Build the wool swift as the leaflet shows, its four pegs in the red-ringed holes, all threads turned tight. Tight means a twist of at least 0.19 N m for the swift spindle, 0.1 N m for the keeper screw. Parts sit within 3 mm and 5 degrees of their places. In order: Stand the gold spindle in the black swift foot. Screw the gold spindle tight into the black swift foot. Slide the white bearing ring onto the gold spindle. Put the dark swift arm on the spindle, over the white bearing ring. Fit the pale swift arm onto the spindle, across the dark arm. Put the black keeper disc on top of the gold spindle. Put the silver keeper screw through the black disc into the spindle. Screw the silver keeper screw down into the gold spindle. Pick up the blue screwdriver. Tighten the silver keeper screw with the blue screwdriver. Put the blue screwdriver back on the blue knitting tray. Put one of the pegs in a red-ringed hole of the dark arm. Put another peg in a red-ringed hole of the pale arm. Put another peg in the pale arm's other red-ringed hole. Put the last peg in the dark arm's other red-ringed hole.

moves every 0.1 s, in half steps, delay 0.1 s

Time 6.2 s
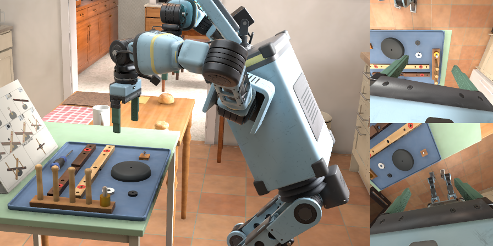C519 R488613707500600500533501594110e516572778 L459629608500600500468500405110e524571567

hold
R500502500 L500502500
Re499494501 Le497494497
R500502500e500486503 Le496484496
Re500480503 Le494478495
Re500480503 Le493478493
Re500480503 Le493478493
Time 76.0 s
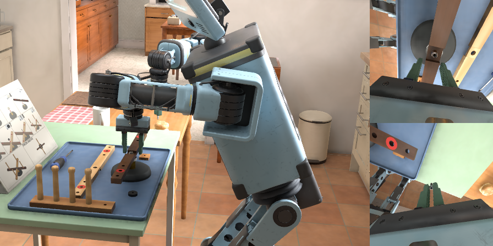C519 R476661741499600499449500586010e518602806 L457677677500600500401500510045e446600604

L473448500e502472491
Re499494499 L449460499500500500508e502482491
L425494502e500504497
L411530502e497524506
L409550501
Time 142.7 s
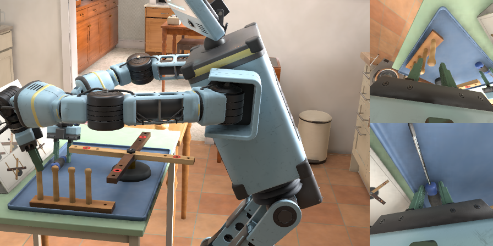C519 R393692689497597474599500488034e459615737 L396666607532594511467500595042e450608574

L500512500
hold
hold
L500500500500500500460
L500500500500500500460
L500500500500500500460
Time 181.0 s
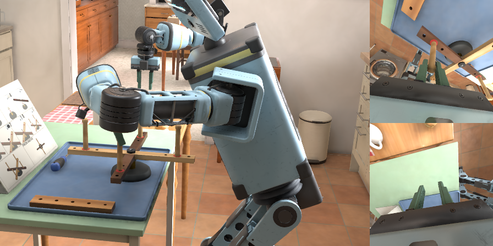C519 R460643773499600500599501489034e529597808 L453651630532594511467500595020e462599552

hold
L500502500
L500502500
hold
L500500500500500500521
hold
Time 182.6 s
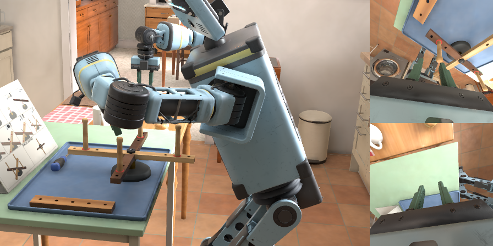C519 R461644773499600500599501489034e529597808 L449638617532594512467500594041e470595543

L472502406e542502460
L480514436e530510473
L489524465
L495520485
hold
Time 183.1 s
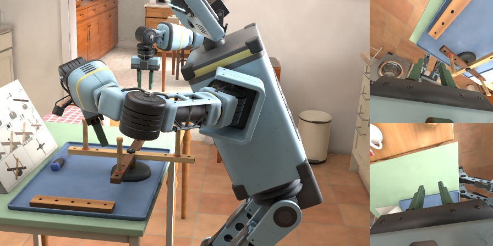C519 R461643773499600500599501489034e529597808 L443641599533594512467500595041e477598536

hold
hold
hold
hold
hold
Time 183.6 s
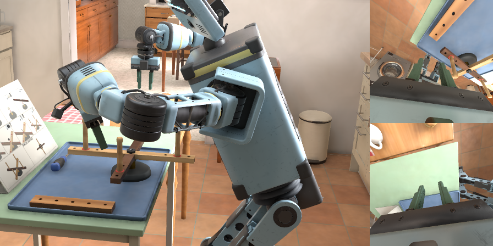C519 R460643773499600500599501489034e529597808 L443641599532594511467500595041e477598536

hold
hold
hold
hold
hold
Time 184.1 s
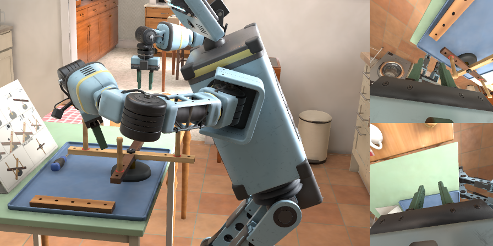C519 R460643773499600500599501489034e529597808 L443641599532594511467500595041e477598536

done
